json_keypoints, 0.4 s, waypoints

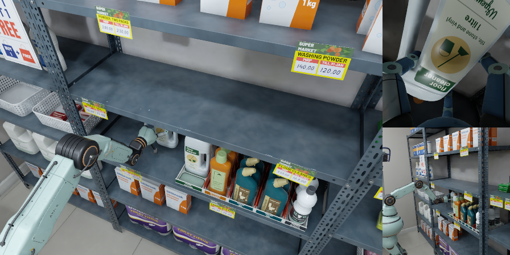R 820 7 146, 100 -7 0, 7 100 1, 104, tips 0 -59 147, 53 34 148, -46 34 148. Base. Camera -35 -556 1071, 66 30 -69, 42 -91 0
{"arm": {"points": [700.3, 16.2, 146.2, 815.5, -54.2, 145.3, 824.5, 69.0, 146.7], "thumb": [0.0, -59.2, 147.0], "index": [52.5, 34.4, 147.9], "middle": [-45.8, 34.5, 148.4]}, "base": [0.0, 0.0, 0.000]}

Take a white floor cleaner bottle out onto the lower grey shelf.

{"arm": {"points": [699.5, 15.6, 146.0, 815.2, -47.5, 145.8, 823.1, 61.3, 146.2], "thumb": [0.0, -48.1, 147.0], "index": [47.5, 28.3, 148.9], "middle": [-43.9, 27.4, 148.5]}, "base": [-0.1, 0.0, 0.000]}
